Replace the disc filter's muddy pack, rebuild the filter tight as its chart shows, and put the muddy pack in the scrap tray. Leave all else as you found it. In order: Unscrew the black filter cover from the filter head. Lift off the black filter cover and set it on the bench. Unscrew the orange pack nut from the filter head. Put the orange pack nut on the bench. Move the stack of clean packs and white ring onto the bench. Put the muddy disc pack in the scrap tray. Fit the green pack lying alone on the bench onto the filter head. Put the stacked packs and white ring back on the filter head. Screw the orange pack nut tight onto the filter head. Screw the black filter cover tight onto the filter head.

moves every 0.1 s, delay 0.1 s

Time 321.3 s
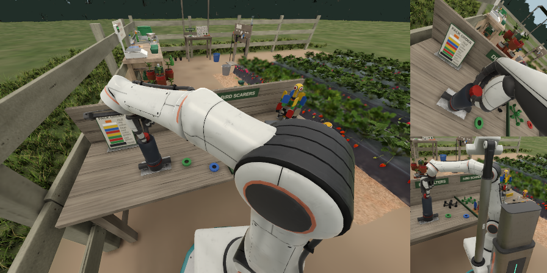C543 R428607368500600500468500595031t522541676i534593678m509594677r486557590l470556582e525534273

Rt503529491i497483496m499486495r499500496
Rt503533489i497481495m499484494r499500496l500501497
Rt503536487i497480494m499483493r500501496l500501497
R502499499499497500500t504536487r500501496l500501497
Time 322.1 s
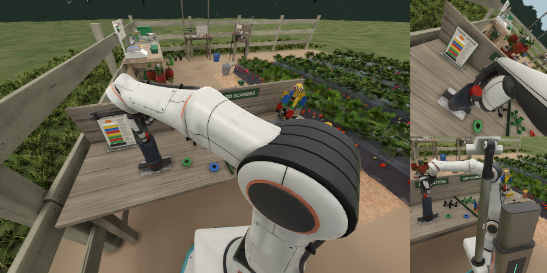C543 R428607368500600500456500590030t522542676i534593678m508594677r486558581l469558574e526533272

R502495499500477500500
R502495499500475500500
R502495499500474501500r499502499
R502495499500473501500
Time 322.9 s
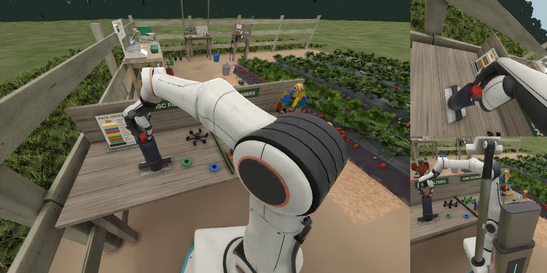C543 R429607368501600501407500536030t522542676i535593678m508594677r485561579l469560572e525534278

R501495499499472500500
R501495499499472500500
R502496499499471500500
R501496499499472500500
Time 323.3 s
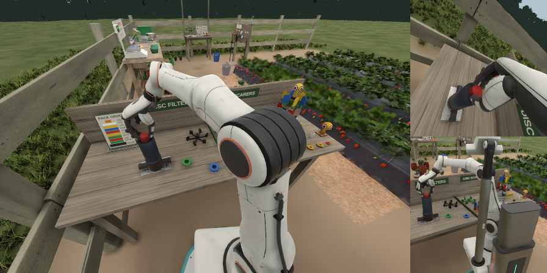C543 R429607368500600500400500494030t522542676i535593678m508594677r485561579l469560572e520538289

R501496499500472499500
R502497499500473499500
R501500500499473499500
R501501501499472499500
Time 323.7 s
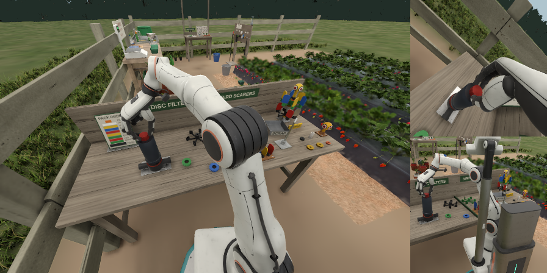C543 R429605368499600501412500453030t522542676i535592678m508594677r485561579l469560572e513545301

R501500500499472498500
R501500499499475498500
R500500499499485499500
hold
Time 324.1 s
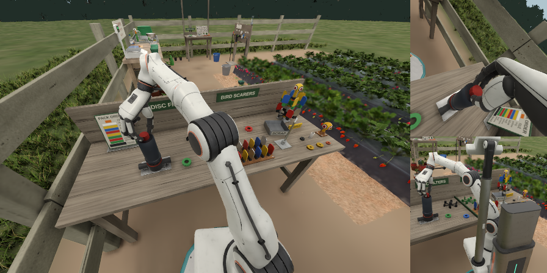C543 R429605368499600501435500424030t522542676i535592678m508594677r485561579l469560572e504556312

hold
hold
R501500499500500499500
hold
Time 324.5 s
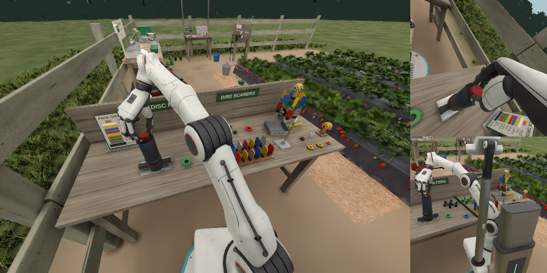C543 R429605368499600500442499419030t522542676i535592678m508594677r485561579l469560572e502559314

hold
R502498499
hold
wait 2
R502498498
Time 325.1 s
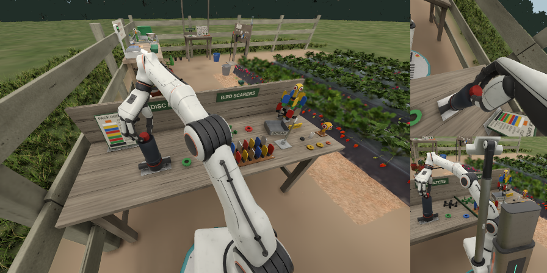C543 R429606368500600500442500419030t522542676i535592678m508594677r485561579l469560572e502559314

hold
hold
hold
R501492499500503500500
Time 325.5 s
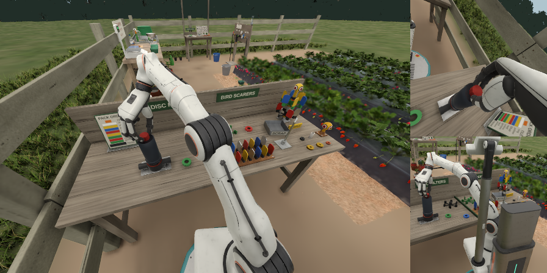C543 R429605368500600500442500419030t522542676i535592678m508594677r485561579l469560572e502558314

R501482499500507500500
R502467499500512501500
R502455498500516501500
R502446498501518501500
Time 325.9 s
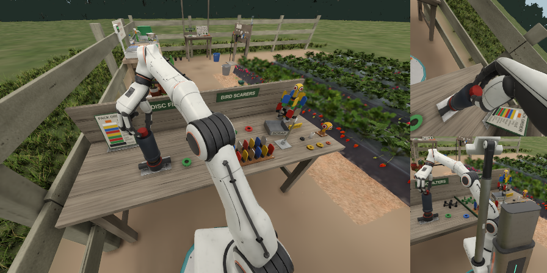C543 R429596368500600499431500427030t522542676i535592678m508594677r485561579l469560572e504557313

R501444498501519500500
R501448499500517500500
R501454499500515501500
R500459496500516501500
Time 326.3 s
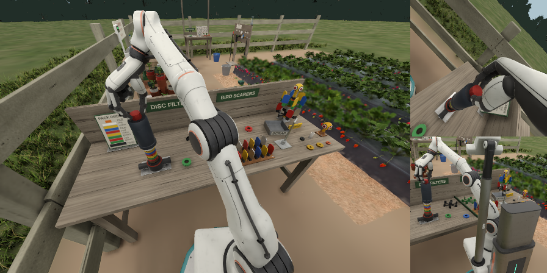C543 R429573368501600499415500448030t522542676i535592678m508594677r485561579l469560572e505556313

R497463490500517501500
R494475486501515500500
R493492484501512500500
R492503484501510501500
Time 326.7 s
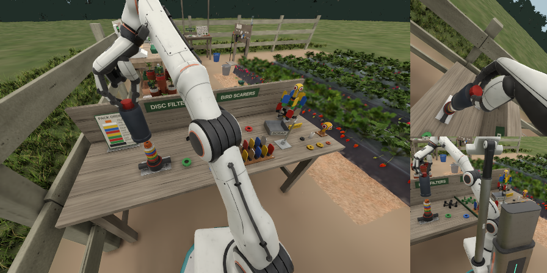C543 R427561364501600499405501469030t522542676i535592678m508594677r485561579l469560572e506553309

R492506483501510501500
R491511481501510501500
R489520477501511501500
R488526474501513501500
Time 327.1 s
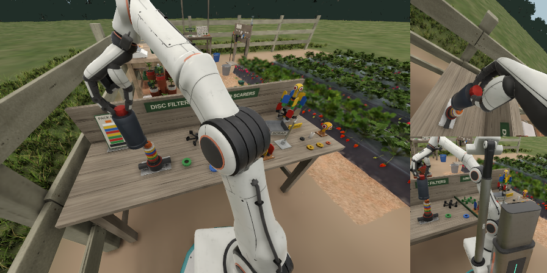C543 R423565357501600499401501485030t522542676i535592678m508594677r485561579l469560572e513542295

R487533471501515501500
R486539468501517501500
R485545468501518501500
R486546471501518501500i496478493m500483493
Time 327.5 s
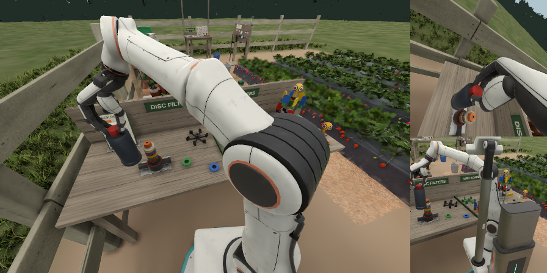C543 R416580344501600499400501509030t522542676i535592678m508594677r485561579l469560572e522535278

R488549475501518501500
R490551478501518501500
R493552484501517501500
R496553488501517501500
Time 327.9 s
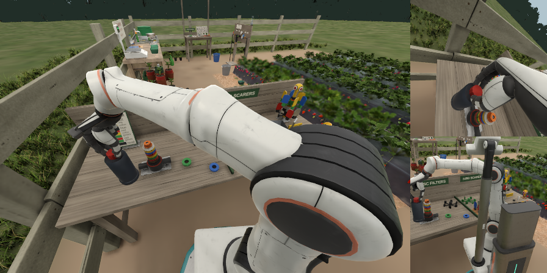C543 R411602335500600499407501536030t522542676i534592678m508594677r485561579l469560572e529533269

R498548493500518501500
R500536497501518500500
R501524499501513500500
R501514499501506500500
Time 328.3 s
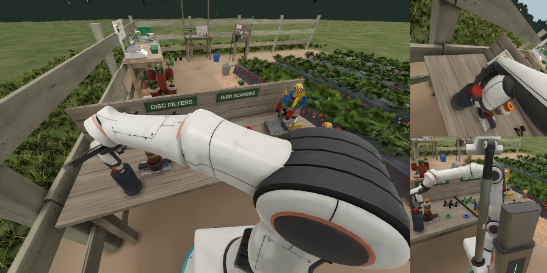C543 R410620332500600499420500560030t522542676i534592678m508594677r485561579l469560572e529533268

R502507499501503500500
hold
hold
hold
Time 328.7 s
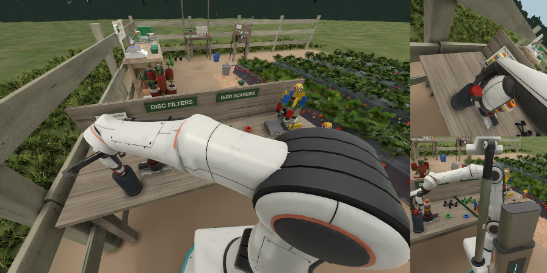C543 R410622332499600500422499563030t522542676i534592678m508594677r485561579l469560572e528533267

hold
Rt502523493i498487496m500489496
Rt500504499i500498499m500498499
R501500500t500499500i500501500m500501500
R501499500t500499500i500502500m500501500
R501498500t500499500i500502500m500502500
R501497500t500498500i500502500m500502500
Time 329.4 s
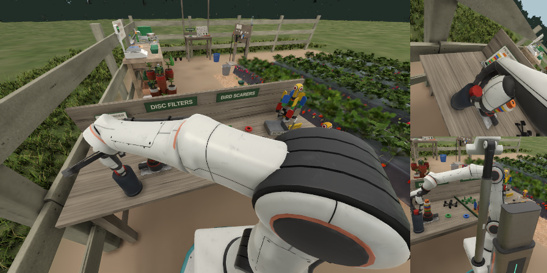C543 R410622332500600500422500563035t521539676i535595678m508596678r485561579l469560572e528533267

R501491500500499500500t500494500i499505500m500506500r500498503l501498503
R502482500500498500500t500494500i499504500m500505500r500498505l500498505
R502469501500496500500t500496500m500502500r501495507l501497509
R503459503500495500500t500499500m500498500r500498508
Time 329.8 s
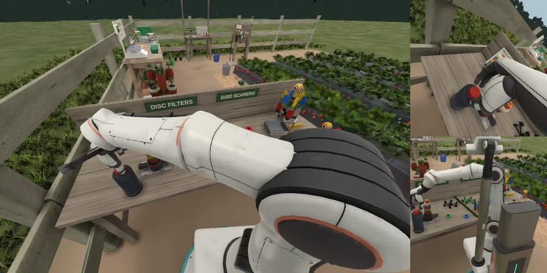C543 R410619332500600500422500562044t521534676i534599678m508601678r486559582l469558574e529533267

R507455510500495500500r500500506l501500504
R512456519500495500500r500501505l501500502
R517464529499495500500r500500503l501500502
R521474536499495499500r500500503l501499503
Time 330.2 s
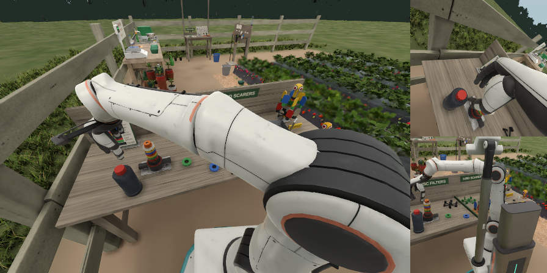C543 R413598339499600501416499555045t521533676i534600678m508599678r486557591l469556582e531532267

R523484541500495499500r500500502
R524493543500495500500r500500502
R524505543500494500500
R522516538500495500500
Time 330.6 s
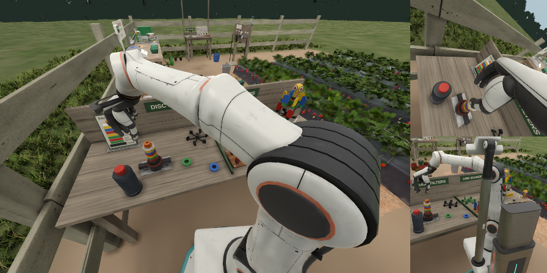C543 R423593357500600499412500548045t521533676i534600678m508599678r486557594l470556584e528533271

R517530528501495500500
R511540518501495500500
R506544509501495500500
R503541503501495500500
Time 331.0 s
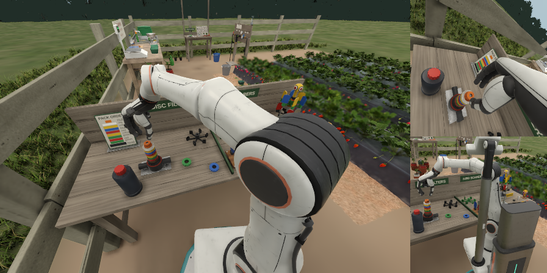C543 R429607368500600499408500540045t521533676i534600678m508599678r486557594l470556584e526534277

R501529499501497500500
R501517499500498500500
R501507499
hold
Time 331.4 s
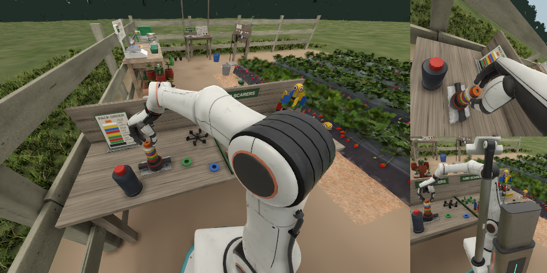C543 R429619368500600499407500536045t521533676i534600678m508599678r486557594l470556584e524535280

hold
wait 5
R500499500
hold
hold
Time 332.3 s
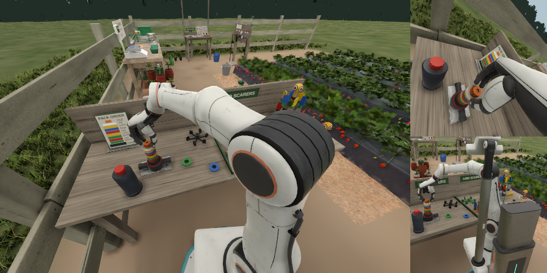C543 R429619368500600499407500536045t521533676i534600678m508599678r486557594l470556584e524535280

hold
Rt500502500i500497500m501498500
R501498499t500505500i500495500m501496500
Ri500495500m500496500
Rt500504500i500494500m500496500
